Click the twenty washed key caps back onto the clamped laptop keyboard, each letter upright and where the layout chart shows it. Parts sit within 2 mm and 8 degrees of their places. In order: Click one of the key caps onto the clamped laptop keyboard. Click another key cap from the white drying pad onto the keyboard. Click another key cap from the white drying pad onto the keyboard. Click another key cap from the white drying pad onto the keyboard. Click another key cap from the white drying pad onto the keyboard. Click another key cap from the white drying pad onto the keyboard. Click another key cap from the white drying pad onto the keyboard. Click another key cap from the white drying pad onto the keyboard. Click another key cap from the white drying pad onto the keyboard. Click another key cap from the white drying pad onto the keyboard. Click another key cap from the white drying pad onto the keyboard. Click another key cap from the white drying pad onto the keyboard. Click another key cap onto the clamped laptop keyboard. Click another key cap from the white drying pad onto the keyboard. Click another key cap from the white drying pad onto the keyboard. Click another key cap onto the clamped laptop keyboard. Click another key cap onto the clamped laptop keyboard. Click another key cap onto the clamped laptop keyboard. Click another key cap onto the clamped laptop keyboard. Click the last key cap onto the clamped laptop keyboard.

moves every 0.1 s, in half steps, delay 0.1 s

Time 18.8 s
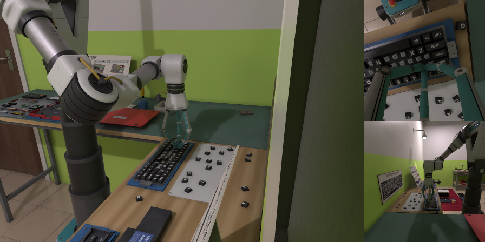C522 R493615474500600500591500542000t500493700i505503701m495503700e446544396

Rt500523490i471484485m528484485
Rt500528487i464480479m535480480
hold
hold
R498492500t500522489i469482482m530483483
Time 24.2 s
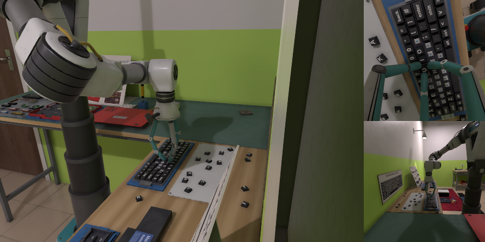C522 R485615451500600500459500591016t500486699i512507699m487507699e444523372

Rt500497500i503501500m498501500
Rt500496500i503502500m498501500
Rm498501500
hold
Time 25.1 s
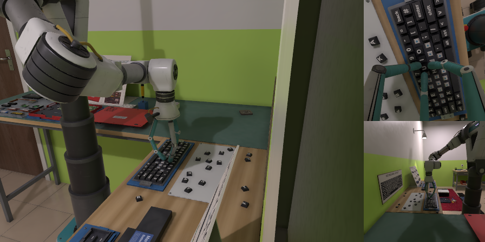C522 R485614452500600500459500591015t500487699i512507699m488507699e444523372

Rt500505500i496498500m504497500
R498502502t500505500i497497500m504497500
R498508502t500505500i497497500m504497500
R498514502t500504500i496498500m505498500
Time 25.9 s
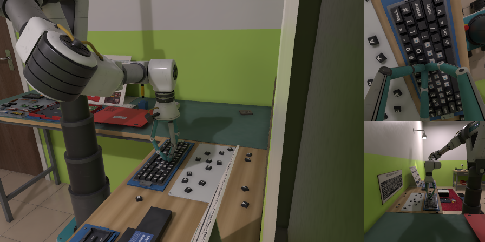C522 R485615452500600500459500591000t500495700i506504700m494504701e444523373

Rt500511496i487492494m514491493
Rt500511496i486492494m515490493
Rt500512495i485491493m517489492
R496510502
R498492502t500505497i492495496m509493494
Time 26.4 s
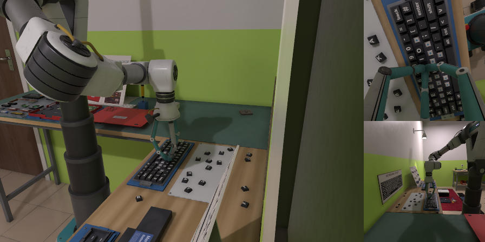C522 R485615452501600500459500591000t500497698i505503698m495504699e445523373

R508474503t500491500i505502500m495501498
R546468511500494500500t500482501i514508501m486507500
R587470522500488500500t500483502i514508502m485508502
R620488530500482500500i510506501
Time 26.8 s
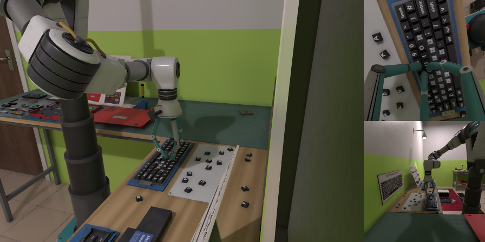C522 R488613452500600500458500591020t500483699i514508699m486508699e446522373

R629504533498482500500
R604516526500484500500m499501500
R569520518500490498500
R535516510
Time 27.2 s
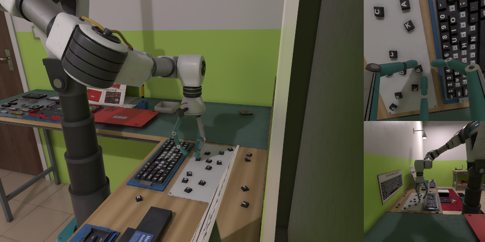C522 R507613457499600500449500586033t500477700i520512699m480511700e457520382

hold
hold
hold
hold
R500512500500498500500t500503500i498499500m503498500
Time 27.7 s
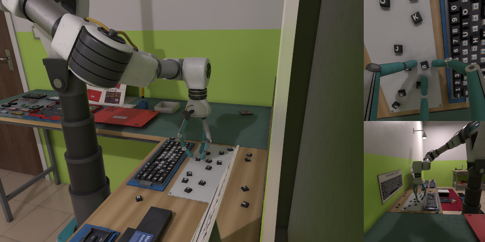C522 R510615457500600500448500585033t500477700i520512699m480512700e458520385

R500524500500494500500t500505500i493496500m508496500
R500524500t500505500i491495500m505497500
Rt500505500i496498500m505497500
Rt500505500i497498500m503498500
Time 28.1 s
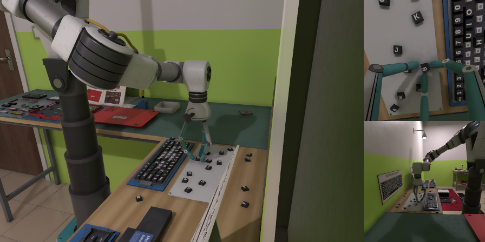C522 R511618457500600500446500584021t500482700i514508699m486508700e458522386

Rt500504499i497498499m505497499
Rt500503499i496497499m505497499
Rt500503499i496497499
Ri496498499m504497499
hold
R494494501
R490480501
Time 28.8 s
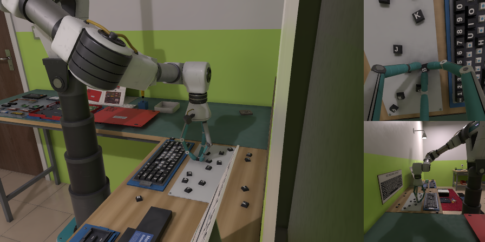C522 R511618457500600500446500584014t500486699i511507699m489507699e458522386

R472466503498504500500
R443458509500508500500e485486472
R407462511500512500500
R373470513500516500500
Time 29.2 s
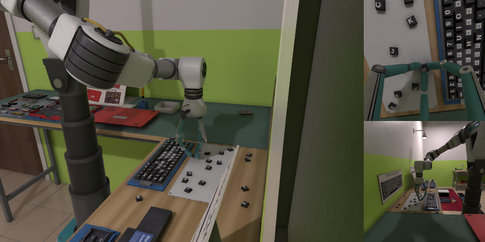C522 R506614458500600500448500585014t500486699i511507699m489506700e457521384

R360484512500518500500
R365498514500518502500
R393510513500514502500
R428520508i497497499
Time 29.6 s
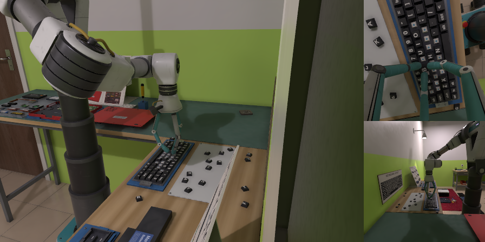C522 R485612459501600500456500590014t500486699i511507699m489506700e450523377

R462520506
R484514504
hold
hold
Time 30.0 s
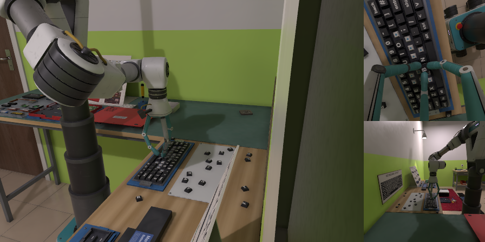C522 R478615460500600500458500591014t500486699i511506699m489506699e446526376

R498500502
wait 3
R498498502t500501499i498499499m502499499
Rt500501500i500500501m500500501
Rt500499500i501501500m499501500
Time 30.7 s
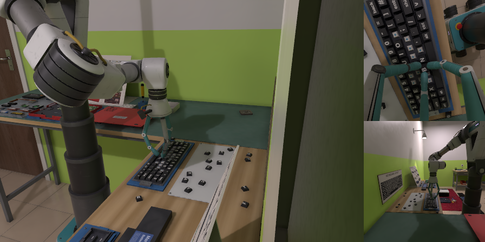C522 R478615460500600500458500591014t500486699i511506699m489506699e446526376

Rt500498500i501501500m499501500
Rt500497500i502501499m498501499
Rt500497500i504502500m496502500
R498498502
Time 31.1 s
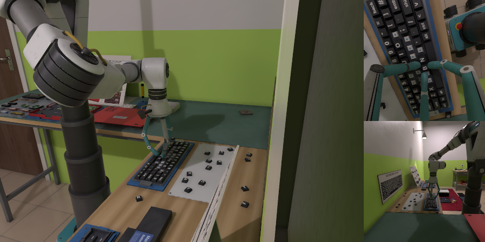C522 R478615460500600500458500591018t500483699i513507699m487508700e446526376

hold
Rt500505500i496498500m505497500
R496494504t500504500m505497500
R496492504t500504500i496498500m505497500
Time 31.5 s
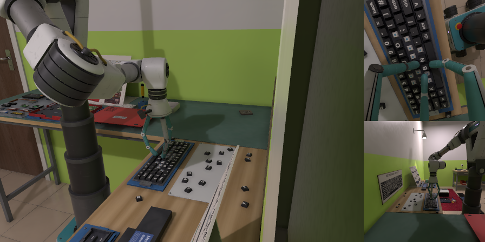C522 R478615460500600500458500591021t500483699i515508699m485509700e446526376

Rt500504500i496498500m505497500
R498494504t500504500i496498500m505497500
R498498504t500504500i496498500m505497500
R498502502t500504500i496498500m505497500
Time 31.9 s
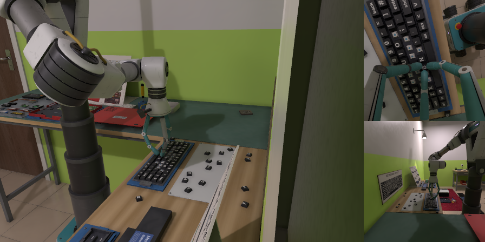C522 R478614460500600500458500591007t500489699i509505699m493504700e446526376

R498508502t500504500i496498500
R498514502t500505500i496498500
R498516502t500505500i495498500
R498518502t500503499i495497498m506497498
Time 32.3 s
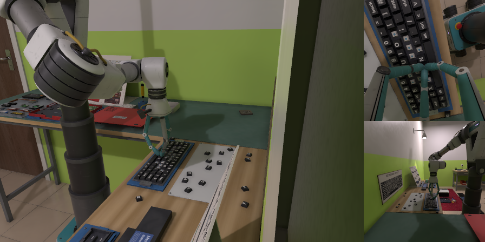C522 R478615461500600500458500591000t500493700i507503700m496502700e446526377

Rt500513494i482490492m518489492
Rt500523489i470483484m530483483
Rt500527487i465481480m535480479
Rm534480480
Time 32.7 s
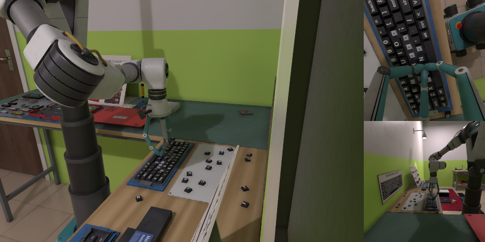C522 R478615461500600500458500591000t500495699i505502699m497502699e446527377

R496514498i466482481
R496510498498502500500i467482482m533481481
R498492498t500515493i478488489m522487488
R506474497t500496498i499500497m500500497
R532466494498506500500t500483501i513509500m485508500
R565464490500512500500t500483502i515510501m483510501
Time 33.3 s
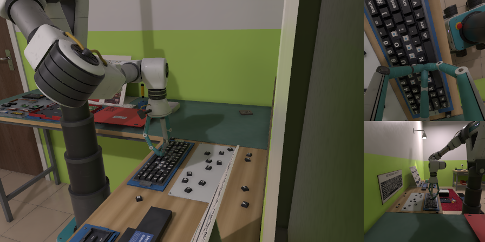C522 R478615460500600500459500591000t500494697i505501698m497502698e446527377

R599478486500520500500
R625488481500524500500i505503501m495503501e538474518
R637494480500528500500e543476525
R641496479500528500500
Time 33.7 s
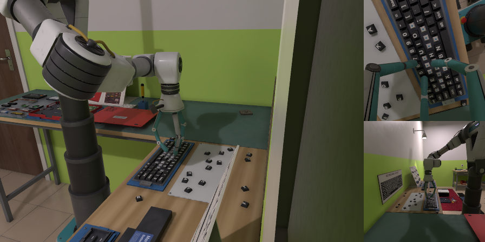C522 R491611458500600500467500594033t500477699i520511699m480511699e450523378

R629506481500526500500
R613514483500522498500
R581524488500516498500
R552526494500510498500
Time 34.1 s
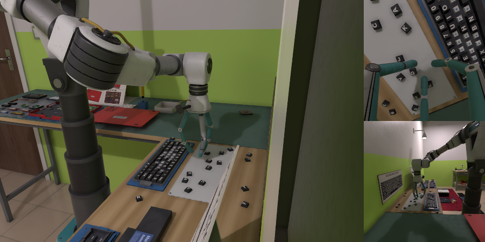C522 R512611455499600500481500598033t500477699i520511699m480512699e457521384

R526520497500506498500
hold
hold
hold
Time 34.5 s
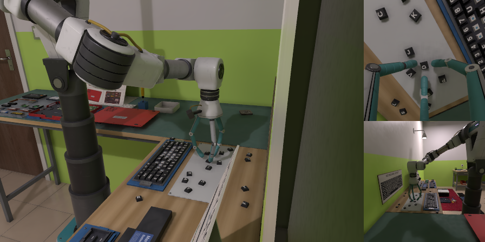C522 R519615453500600500485500599033t500477699i520511699m480512699e459522387

hold
R498512502500496500500t500505500i496498500m505497500
R498524502500494500500t500511500i491495500m509495500
R498524502t500503499i496498499m504498499
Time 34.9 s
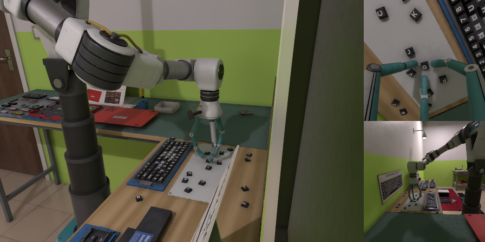C522 R519616453500600500485500599027t500480699i518510699m483510699e459522387

Rt500501500i500500501m501500500
Rt500503500i497499500m502499500
Rt500503500i497498500m503498500
R498502502i496498499
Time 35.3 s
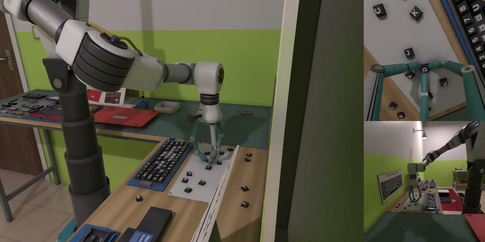C522 R519618454500600500483500599017t500486699i513508699m487508699e459523388

Rt500502499i497498499m504498499
Rm503498499
hold
R496494502
R494478503
R479466511500496500500
R458458523500490500500
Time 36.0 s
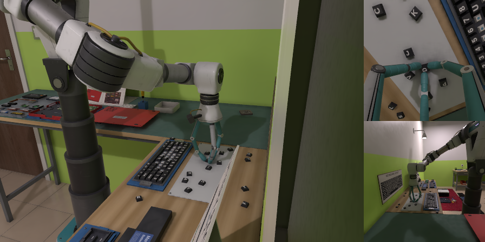C522 R519618454500600500483500599015t500486699i512507699m488507699e459523388

R430462536500484500500
R407468547498478500500
R391478553498476500500e486502486
R386486556500474500500
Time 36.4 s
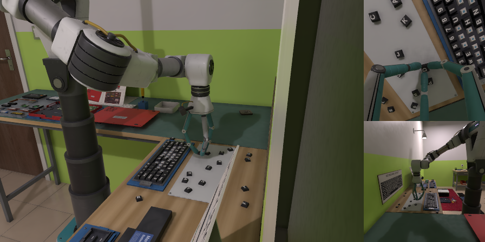C522 R511612458500600500476500597015t500486699i512507699m488507699e457522385

R390498555500476500500
R399508552500478502500
R418518542500482502500
R447524528
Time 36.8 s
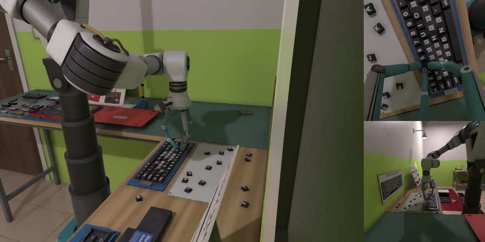C522 R493611466501600500463500593015t500486699i512507699m488507699e455524384

R472524515
hold
hold
hold
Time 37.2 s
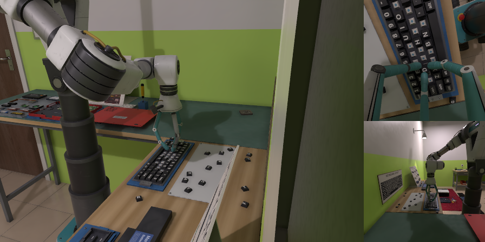C522 R487615470500600500459500591015t500486699i512507699m488507699e454527386

hold
Ri498498500m502499500
R498498500t500501500i499499500m501500500
Rt500499500i501500500m499500500
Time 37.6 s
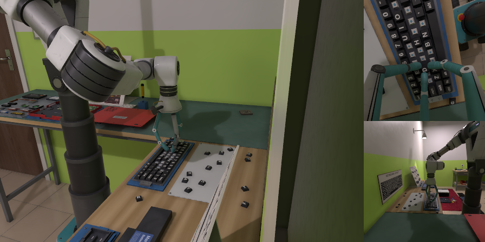C522 R487615470500600500459500591015t500486699i512507699m488507699e454527386

Rt500498500i501501500m499501500
R498498502t500498500i502501500m498501500
Rt500498500i502501500m497501500
Rt500498500i502501500m497501500
